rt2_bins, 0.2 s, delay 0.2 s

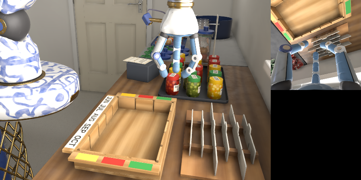R 559 -59 215, 0 0 -100, 80 60 0, 35, tips 0 -32 147, 19 11 147, -20 11 147. Base. Camera 611 -691 427, -22 89 -39, 97 24 0

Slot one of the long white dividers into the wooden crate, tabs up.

0 150 136 117 128 128 106 233 128 128 126 122 125 125 133 126 125 128 128 128
